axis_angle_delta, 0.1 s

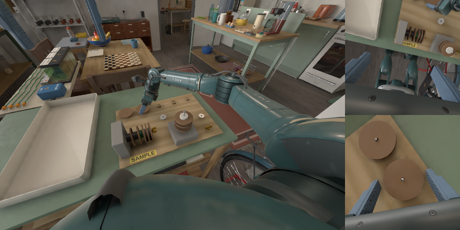R 615 -58 41, 17 42 -89, 92 -39 -1, 83. L 413 59 424, 0 0 -100, 0 -100 0, 110. Base. Head -22 46. Camera 104 -30 483, 64 -25 -73, -37 -93 0

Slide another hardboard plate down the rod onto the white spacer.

right position: 0.0 0.0 -1.0; rotation: -0.38 -0.92 0.07 0.1; gripper: 7.6
head: 0.0 -0.1
